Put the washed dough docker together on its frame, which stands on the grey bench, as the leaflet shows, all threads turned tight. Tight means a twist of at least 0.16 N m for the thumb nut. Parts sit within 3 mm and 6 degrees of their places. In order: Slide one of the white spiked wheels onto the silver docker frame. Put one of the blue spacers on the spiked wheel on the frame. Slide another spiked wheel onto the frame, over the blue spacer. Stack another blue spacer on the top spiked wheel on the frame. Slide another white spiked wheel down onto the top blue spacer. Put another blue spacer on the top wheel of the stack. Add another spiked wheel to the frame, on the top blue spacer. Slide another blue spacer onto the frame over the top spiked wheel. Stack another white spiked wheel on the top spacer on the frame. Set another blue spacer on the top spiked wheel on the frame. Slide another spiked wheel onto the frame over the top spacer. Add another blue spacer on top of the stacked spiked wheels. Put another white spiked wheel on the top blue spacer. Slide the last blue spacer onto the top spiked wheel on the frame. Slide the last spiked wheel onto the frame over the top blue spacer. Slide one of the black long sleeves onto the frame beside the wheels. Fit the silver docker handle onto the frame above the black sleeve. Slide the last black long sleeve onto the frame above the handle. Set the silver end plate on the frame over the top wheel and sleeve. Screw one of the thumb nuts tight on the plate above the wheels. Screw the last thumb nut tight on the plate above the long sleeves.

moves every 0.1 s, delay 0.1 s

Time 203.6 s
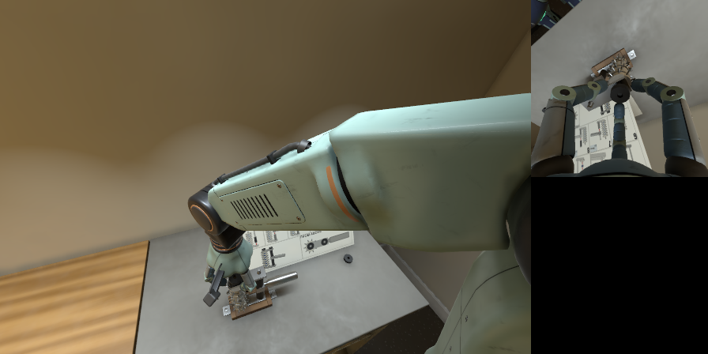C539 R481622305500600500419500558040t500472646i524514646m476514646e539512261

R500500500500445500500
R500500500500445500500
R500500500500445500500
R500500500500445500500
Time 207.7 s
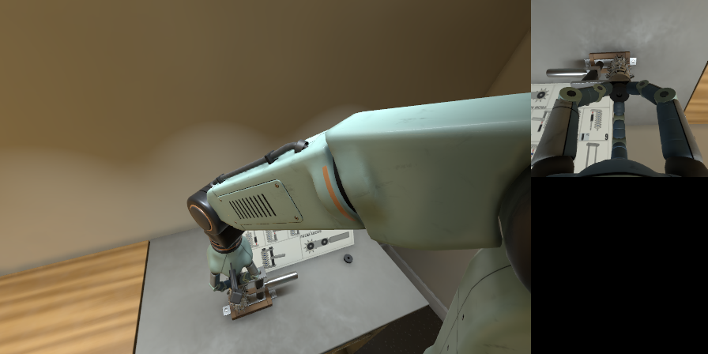C539 R481622305500600500406500534023t500480645i517509645m483509645e539512261

R500500500500555500500
R500500500500555499500
R501500500500555499500
R500500500500555500500
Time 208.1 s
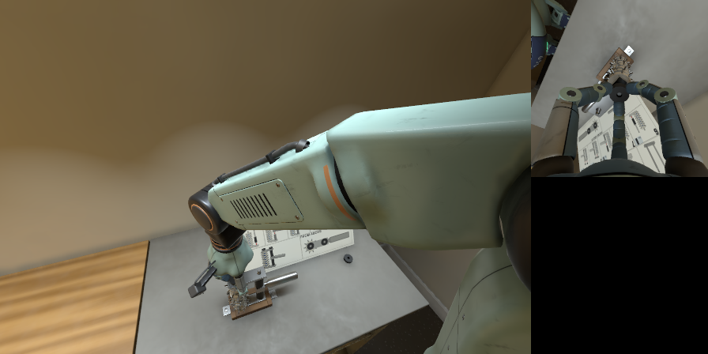C539 R481622305500600500461500592023t500480645i517509645m483509645e539512261

R500500499501555500500
R500500499500556499500
R500500500500555500500
R500500501500555500500
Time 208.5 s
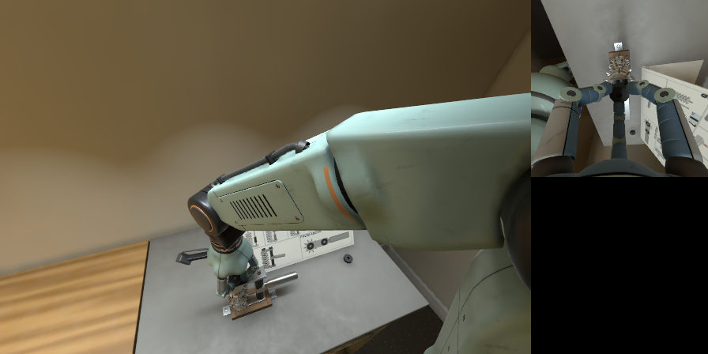C539 R481622305500600500542500591023t500480645i517509645m483509645e539512261

R500500500500555499500
R500500499500555499500
R500500500501555500500
R500500500501554500500
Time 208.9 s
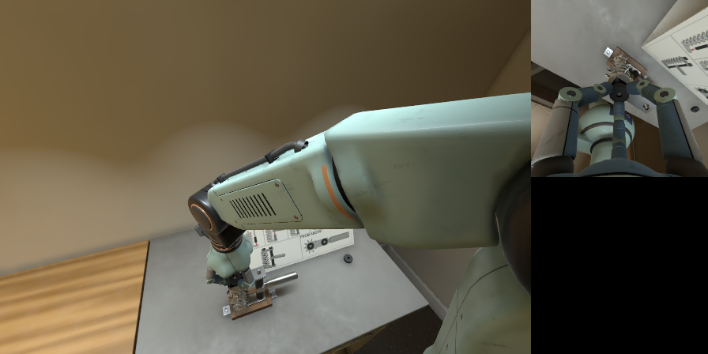C539 R481622305500600499595500531023t500480645i517509645m483509645e539512261

R500500500500551499500
R500500500500532500500
R500500500500512500500
Rt500512495i486491492m515492492
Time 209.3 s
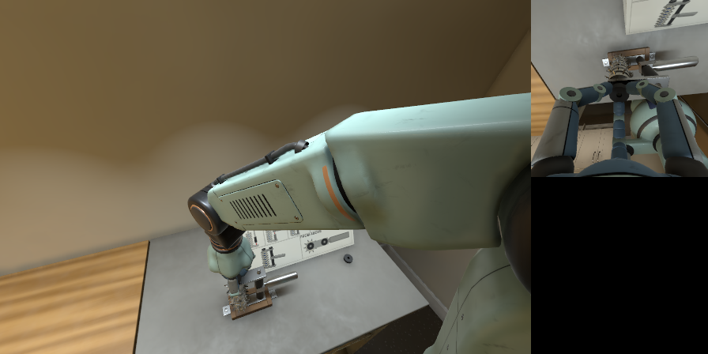C539 R481622305500600500594500465023t500480645i517509645m483509645e539512261

Rt500509496i489493494m512493494
Rt500507497i492495496m509495496
Rt500503499i497498499m503498499
Rt500499500i500501500m499500500
Rt500497500i502502500m497501500
Rt500496500i504502500m496502500
hold
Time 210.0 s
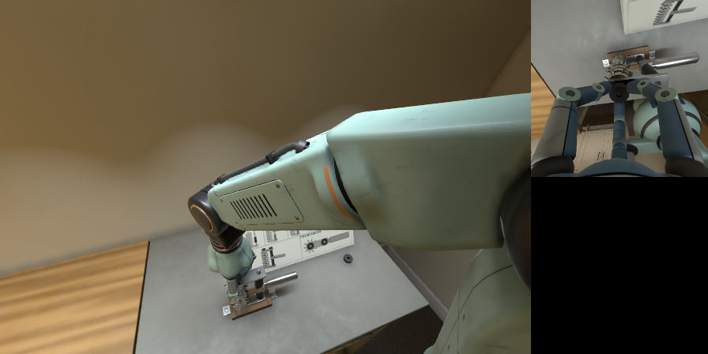C539 R481622305500600500593500463028t500477646i519511646m481510646e539512261

Ri503502500m497502500
Rt500498500i503502500m498502500
R500500500500496500500m498502500
R500500500500477500500t500498501i502501501
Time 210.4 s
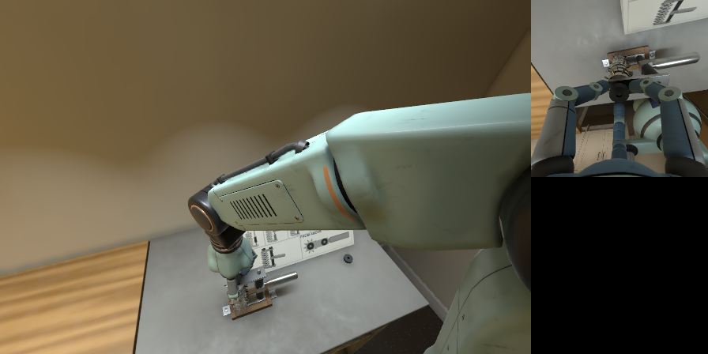C539 R481622305500600500593500463035t500475646i522512646m478512646e539512261

R500500500500457500500i501501501
R500500500500447501500
R500500500499445501500t500499500
R501499500499445500500
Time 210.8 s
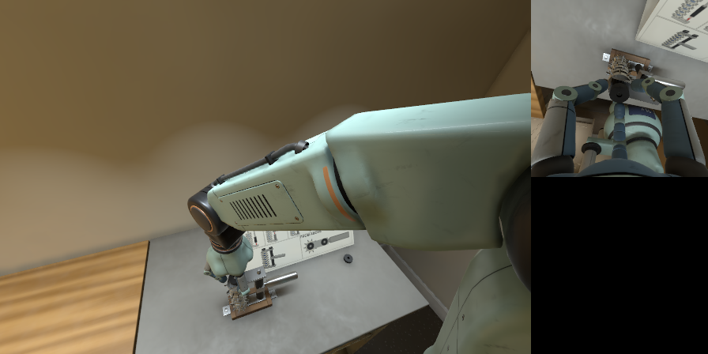C539 R481622305500600500597500525039t500473647i524514647m476514646e539512261

R500500500500444500500
R500500500500445501500
R500500500500445501500
R500500500500445500500
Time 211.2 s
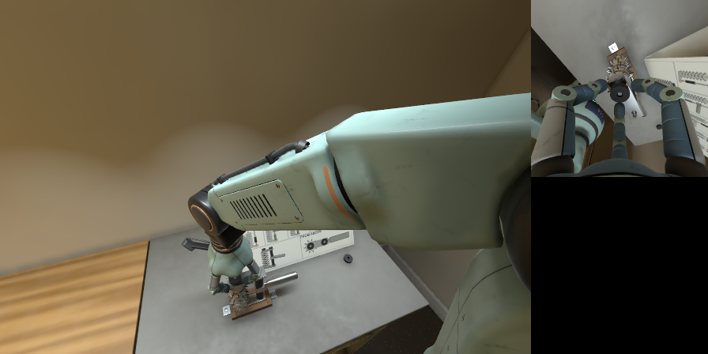C539 R482622305500600500556500583039t500472647i524514647m476514646e539512261

R500500500500445500500
R500500500500446500500
R500500500500445500500
R500500500499444500500
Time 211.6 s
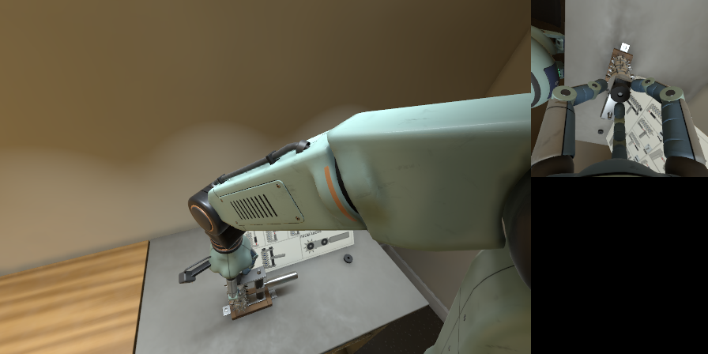C539 R482622305500600500478500597039t500472647i524514647m476514646e539512261

R500500500499445500500
R500500500500445501500
R500500500500446501500
R500499500500445500500
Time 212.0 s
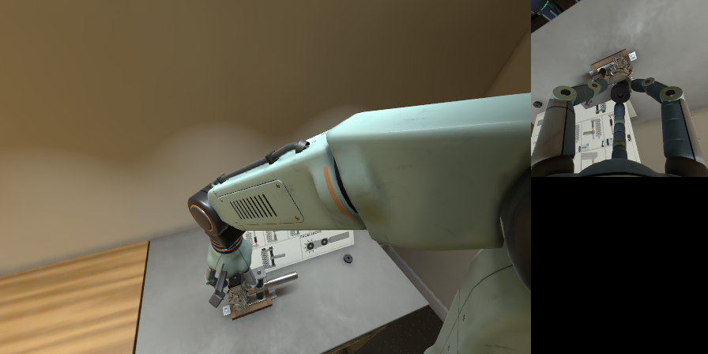C539 R482622305500600500413500549039t500472647i524514647m476514646e539512261

R500500500500445500500
R500500500500445500500
R500500500500444500500
R500500500500445500500
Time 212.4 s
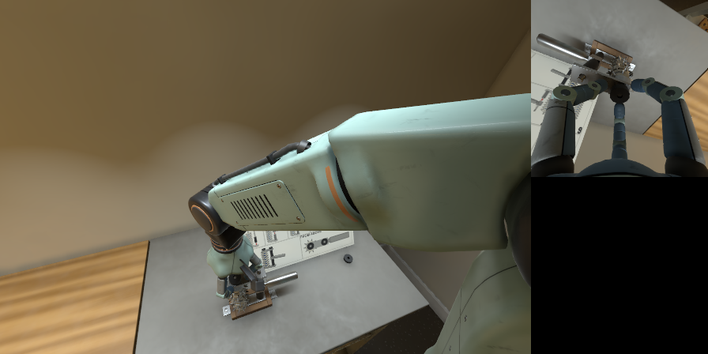C539 R482622305500600500405500470039t500472647i524514647m476514646e539512261

R500500500500445500500
R500500500500445500500
R500500500499445500500
R500500500499446500500
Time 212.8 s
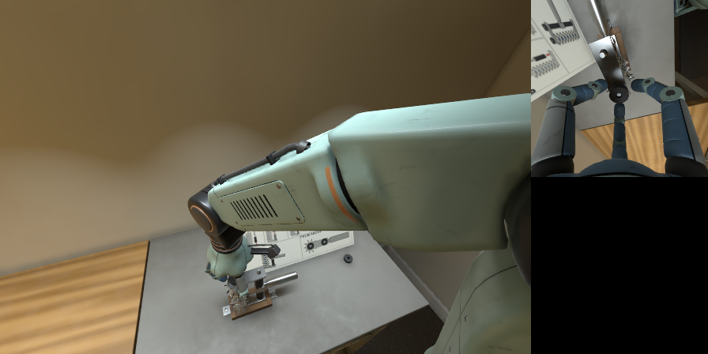C539 R482622305500600500458500409039t500472647i524514647m476514646e539512261

R500500500500446501500
R500500500500445501500
R500499500500449501500
R500500500500468500500
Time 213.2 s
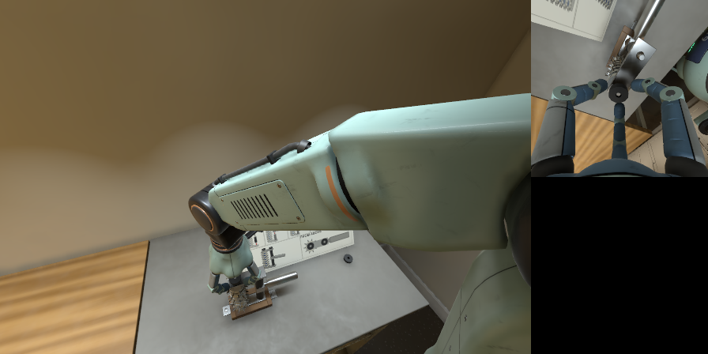C539 R482622305500600500537500407039t500472647i524514647m476514646e539512261

R500500500500488500500
hold
hold
Rt500506500i495497500m504498501
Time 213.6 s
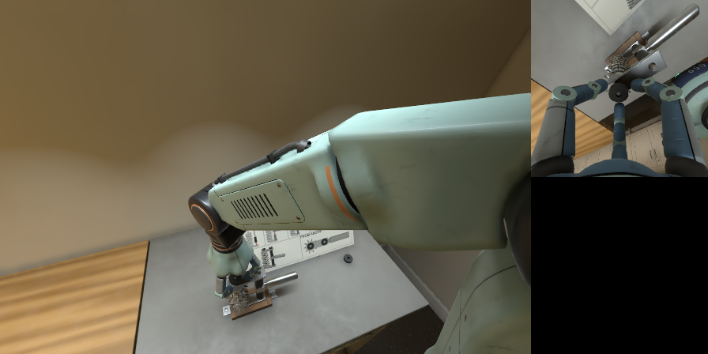C539 R482622305500600500562500422039t500472647i524514647m476514646e539512261

Rt500512500i489494500m509495501
Rt500512500i489494500m510494500
Rt500504500i497498499m503498499
Rt500504497i494496496m506496496
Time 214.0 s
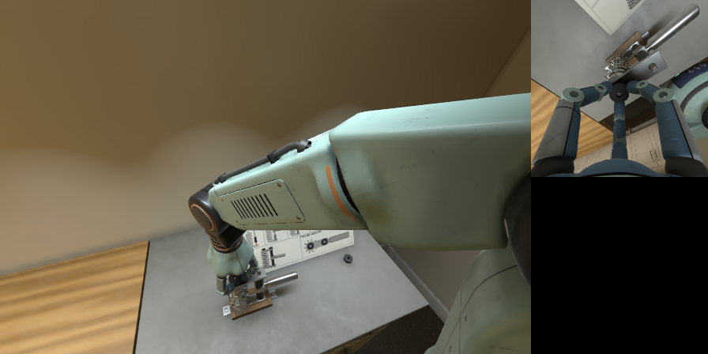C539 R481622305500600500562500421025t500480648i517511648m482511648e539512261

Rt500510493i486491490m514492491
R500500500500504500500t500516491i480488487m520488487
R500500500500523500500m519489489
R500500500500543500500t500513494i485491491m515491492
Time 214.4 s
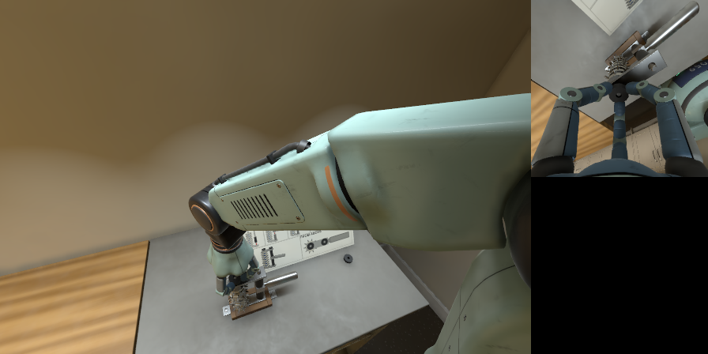C539 R482622305500600500556500417022t500480646i516509646m484510645e539512261

R500500500500553499500t500510495i488493493m511492494
R500500500500555499500t500511495i487492493m512491493
R500500500500555500500t500513494i485490491m514490492
R500500500500555500500t500515493i483489490m516489490
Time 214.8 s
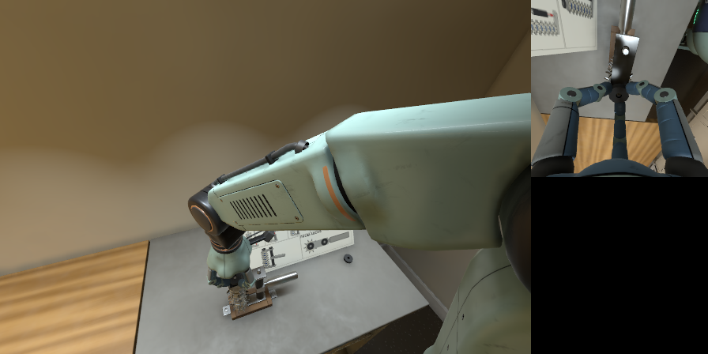C539 R481622305500600500473500404023t500480646i516509646m484510645e539512261

R501500500500556499500i482489489m517488490
R501500500500555499500
R500500500500555500500
R500500500500556500500
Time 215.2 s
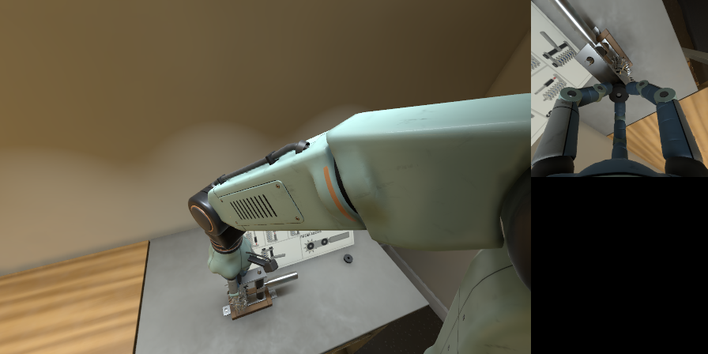C539 R481622305500600500416500445022t500480646i516509645m484510645e539512261

R501500501500556499500
R501500500500555499500
R500500500500555500500
R500500500500555500500
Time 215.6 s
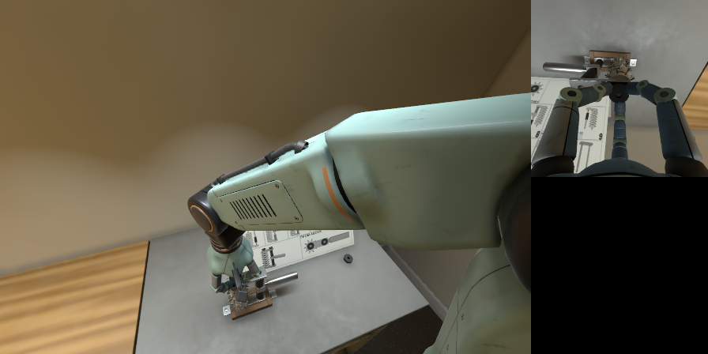C539 R481622305500600500403500524022t500480646i516509645m484510645e539512261

R501500500500556500500m516487490
R501500500500555499500
R501500500500555499500
R500500500500555500500
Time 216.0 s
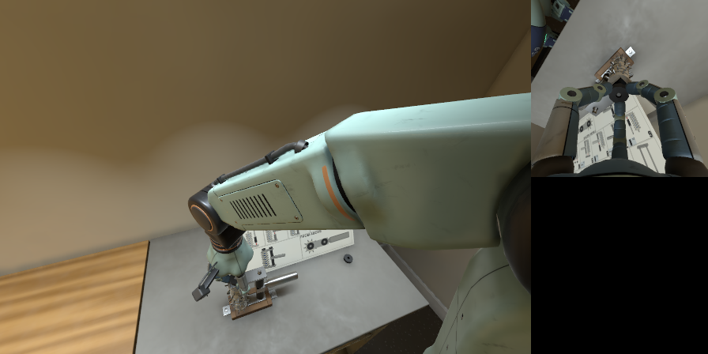C539 R481622305500600500452501588022t500480646i516509645m484510645e539512261

R500500500501556500500
R501500500500555500500
R501500500500555500500
R500500500500555499500
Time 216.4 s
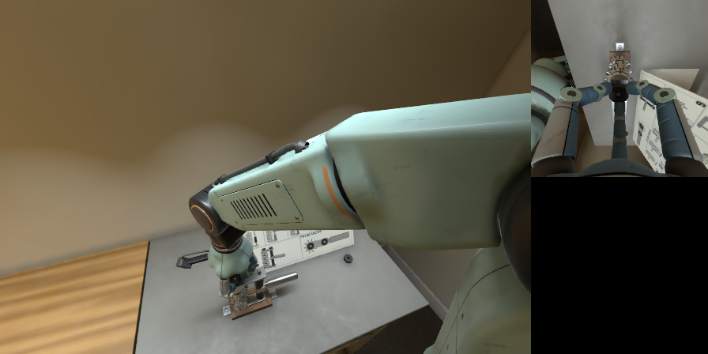C539 R481623305500600500532501595022t500480646i516509645m484510645e539512261

R500500500500555499500t500516492i482489489m515487490
R500500500500555500500
R500500500501555500500
R500500500501555499500
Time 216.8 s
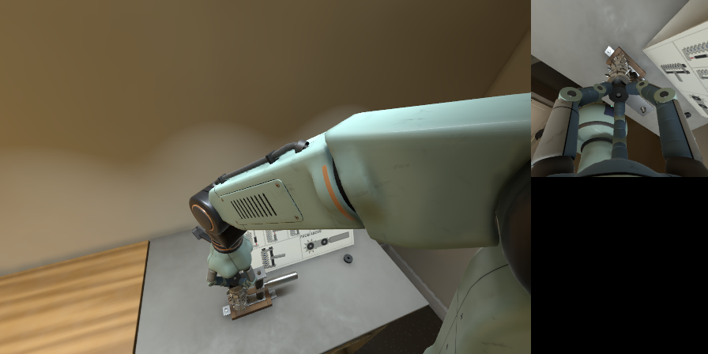C539 R481623305500600500595500532022t500480646i516509645m484510645e539512261

R500500499500556499500
R500500499500551500500
R500500500500532500500
R500500500500512500500i483488490
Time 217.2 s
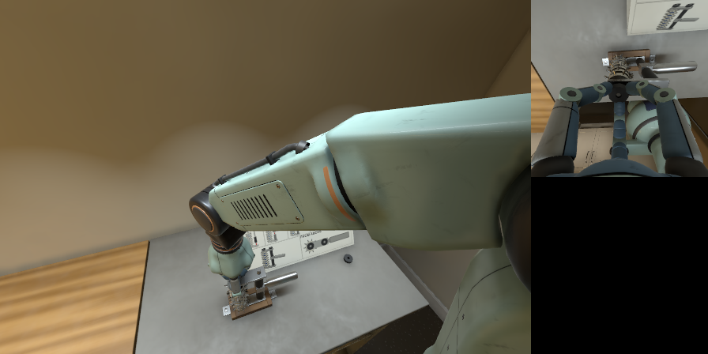C539 R482623305500600500594500467022t500480646i516509645m484509645e539512261

Rt500514494i486490492m512489493
Rt500511495i489491494m508490495
Rt500509496i492494495m506493496
Rt500503499i497498499m503497499
Rt500499500i501501500m500501500
Rt500497500i502501500m498502500
Rt500495500i504502500m496502500
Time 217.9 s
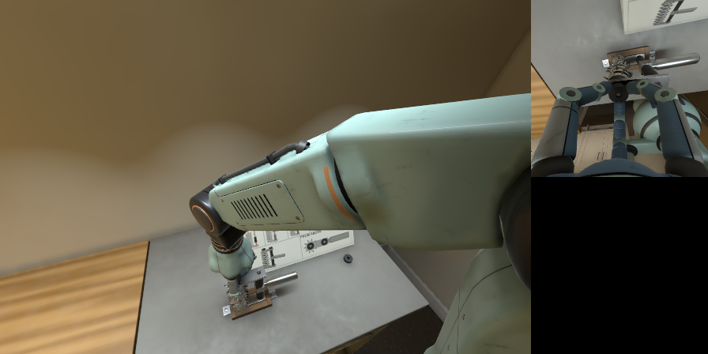C539 R482623305500600500593500463027t500478646i518510646m482511646e539512261

Rt500494500i506504500m494503500
Rt500496500
Ri503502501
R500499500500497500500
